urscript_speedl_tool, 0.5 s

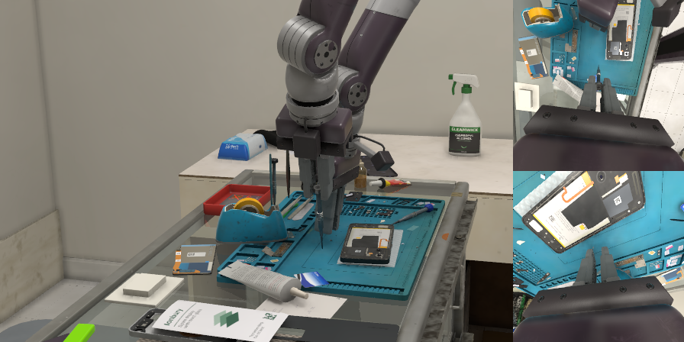R 100 450 1315, -12 99 6, -51 -1 -86, 14. L 76 345 1166, 6 94 33, 93 6 -35, 14. Base. Camera 486, -1 26 96, 100 3 0

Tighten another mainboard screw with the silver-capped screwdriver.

speedl(in_tool([-0.014, -0.021, 0.030, 0.04, 0.18, 0.35]), a=5) # right
rq_move(217) # right
speedl(in_tool([0.000, 0.000, 0.000, 0.00, 0.00, 0.00]), a=5) # left
rq_move(255) # left
set_base([0.000, 0.000, 0.000])
